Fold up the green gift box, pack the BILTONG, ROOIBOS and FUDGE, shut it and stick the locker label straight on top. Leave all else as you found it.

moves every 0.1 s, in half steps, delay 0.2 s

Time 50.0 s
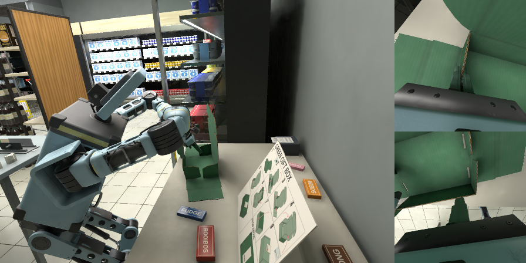C520 R472626491500600500509500400000e470566414 L496644543556583506511500401002e419570594

R492556500500502500500
R517540502
R532514502
R527502501
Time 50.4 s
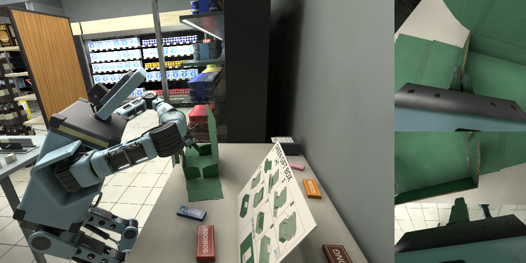C520 R465635491500600500508500400000e470569415 L496644543556583506511500401002e419570593

R516500500
hold
hold
R502502501
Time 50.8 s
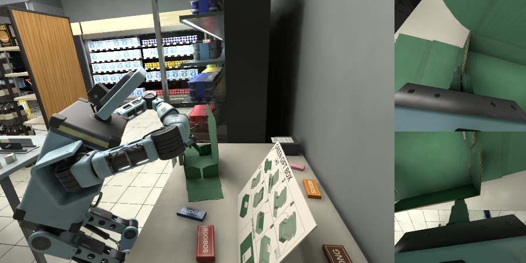C520 R470636491500600500508500400000e471571415 L496644543556583506511500401002e419570594

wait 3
R491470496e494476493
R483444484500500500540e489458482
R499456455500500500540
R521482429500500502540
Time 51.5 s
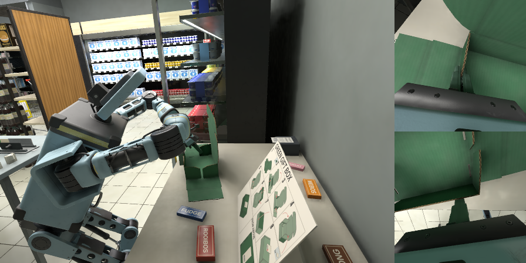C520 R469634491500600500508500400000e470569414 L496644543556583506511500401002e419570594

R532494416502500501540
R532498416502500501540
R538502420502500501540
R547506426502500500540e486512427
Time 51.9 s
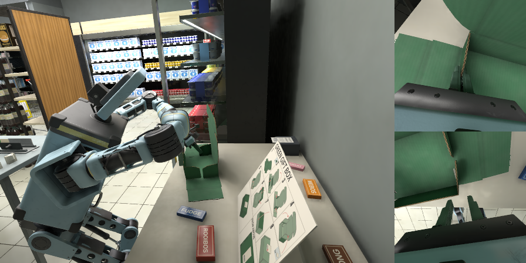C520 R472627477500600501508501400042e469566400 L496644543556583506511500401002e419570594

R559514433500500500539e488514443
R568522444500500500500e491520457
R570530451502500501500e494522468
R568534458
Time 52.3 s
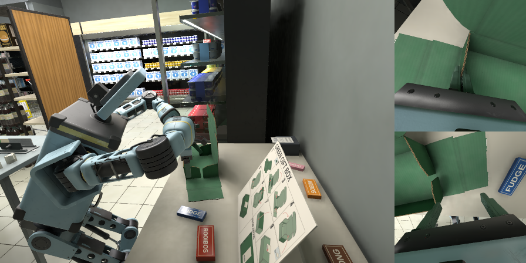C520 R480628462500600503508503400092e467569384 L496644543556583506511500401002e419570593

R548548471502500500500
R525560485
R511546495
R506526499
